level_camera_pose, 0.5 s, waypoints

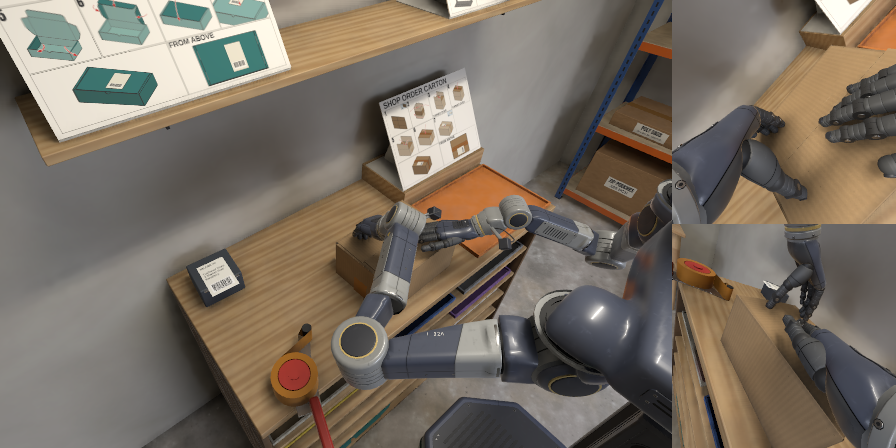R 269 826 706, -35 93 -10, -93 -33 16, 30, tips 56 104 75, 26 144 97, 4 153 102, -19 137 105, -41 121 87. L 112 783 705, -1 100 1, 40 1 -92, 92, tips 14 8 124, 21 -100 126, 4 -98 125, -12 -101 121, -28 -100 105. Base. Camera 932, 0 70 71, 100 0 0
R567706427465593490407467516030t500500500i500500500m500500500r500500500l500500500 L528696426499600501540501408092t500500500i500500500m500500500r500500500l500500500 B500500500

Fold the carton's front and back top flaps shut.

R551710431466592518419461544030t501500500i500501499m501500500r502508492l501504496 L527697426500600500540500408094t500499500m499493500
